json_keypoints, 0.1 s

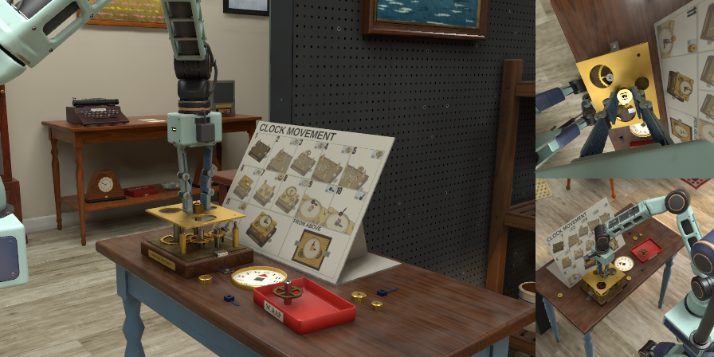R 485 186 124, 1 0 -100, 100 8 1, 29. Base. Camera -32 -847 395, 55 81 -19, 83 -56 1
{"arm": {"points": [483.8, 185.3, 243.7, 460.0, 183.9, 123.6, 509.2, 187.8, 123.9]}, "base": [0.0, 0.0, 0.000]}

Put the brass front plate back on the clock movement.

{"arm": {"points": [485.2, 185.2, 244.7, 475.9, 185.1, 124.7, 496.2, 186.7, 124.8]}, "base": [-0.1, -0.1, 0.000]}
